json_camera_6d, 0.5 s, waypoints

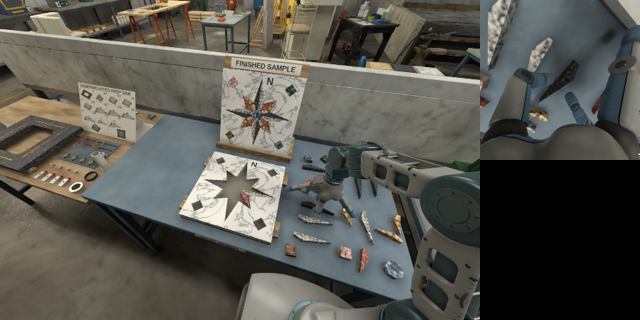R 305 171 727, 0 68 73, 46 -65 61, 36, tips 0 -28 157, 124 0 138, 0 28 157, -124 0 138. Base. Camera 692, 0 -68 -73
{"arm": {"position": [0.305, 0.171, 0.727], "rotation": [-0.890, -0.336, 0.308, 0.456, -0.650, 0.608], "gripper": 0.036, "thumb": [0.000, -0.028, 0.157], "index": [0.124, 0.000, 0.138], "middle": [0.000, 0.028, 0.157], "ring": [-0.124, 0.000, 0.138]}, "base": [0.000, 0.000, 0.000]}

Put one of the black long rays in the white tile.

{"arm": {"position": [0.307, 0.183, 0.740], "rotation": [-0.890, -0.335, 0.308, 0.456, -0.650, 0.608], "gripper": 0.020, "thumb": [0.000, -0.018, 0.157], "index": [0.124, 0.000, 0.138], "middle": [0.000, 0.020, 0.157], "ring": [-0.124, 0.000, 0.138]}, "base": [0.000, 0.000, 0.000]}
